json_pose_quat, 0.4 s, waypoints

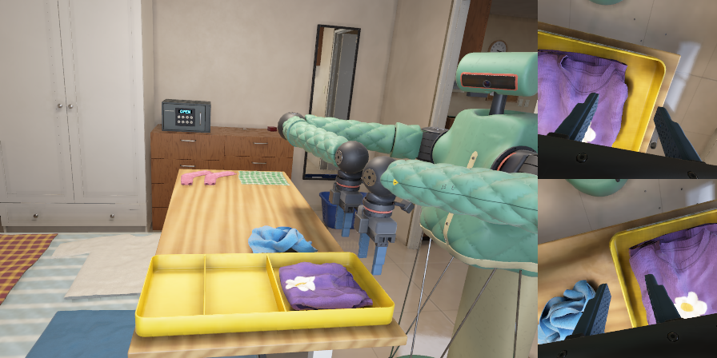R 538 93 136, 0 0 -100, -1 100 0, 44. L 537 282 137, 0 0 -100, 0 100 0, 70. Base. Camera 915 1011 546, -16 -95 -28, -99 15 7
{"right": {"position": [0.538, 0.093, 0.136], "rotation": [0.001, -0.003, 1.000, 0.000], "gripper": 0.044}, "left": {"position": [0.537, 0.282, 0.137], "rotation": [0.000, 0.000, -1.000, -0.002], "gripper": 0.070}, "base": [0.000, 0.000, 0.000]}

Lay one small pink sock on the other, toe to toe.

{"right": {"position": [0.538, 0.094, 0.136]}, "left": {"position": [0.538, 0.283, 0.137], "rotation": [0.000, 0.000, -1.000, -0.001]}, "base": [0.001, -0.012, 0.000]}
